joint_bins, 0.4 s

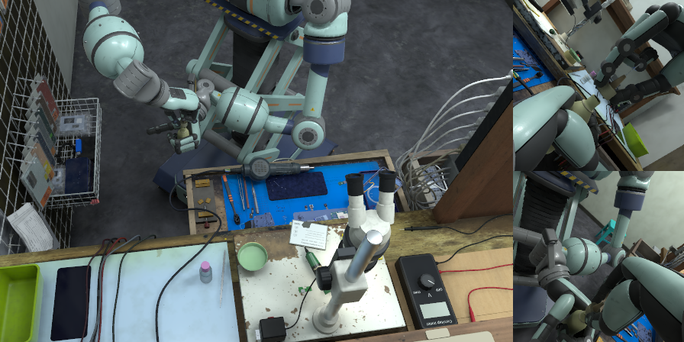R joints 89 3 -85 69 123 -89 -82, 460 98 169, 1 0 -100, -86 51 0, 5, tips 19 32 124, 19 59 126, 6 45 62, -10 43 56. L joints 22 19 -65 114 -62 -92 166, 520 74 109, 96 -27 0, -27 -96 0, 28, tips 15 12 123, 19 -29 87, 6 -33 71, -9 -29 67. Torso joints 258. Camera 1011 662 1103, -48 -29 -83, -59 80 6

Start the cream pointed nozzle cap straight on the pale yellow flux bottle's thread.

126 131 129 133 124 134 136 0 128 128 128 128 128 128 128 128 128 128 128 128 128 128 128 127 128 128 129 75 128 128 128 128 128 128 128 128 128 128 128 128 129
